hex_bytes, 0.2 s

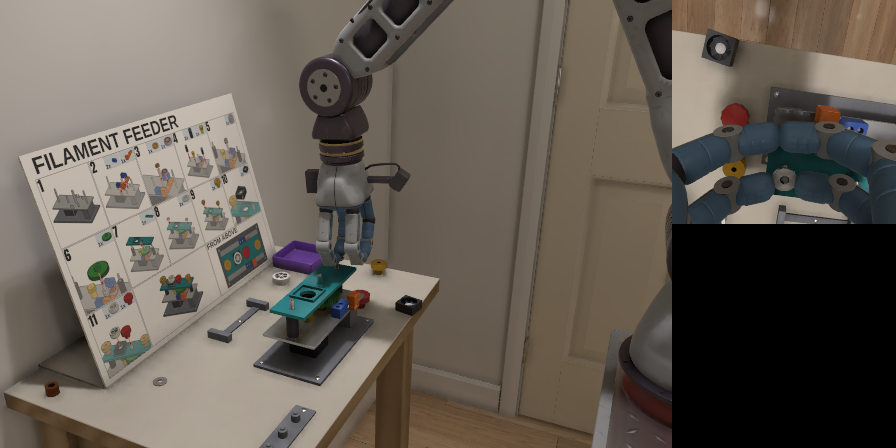R 18 393 831, 7 100 -2, -28 0 -96, 0, tips 18 -9 130, 18 4 130, -18 14 131, -18 -14 131. Base. Camera 495, 0 37 93, 100 1 0

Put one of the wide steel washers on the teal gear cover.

7F97FE869800800800FFF800800800800800800800800800800800800800800800
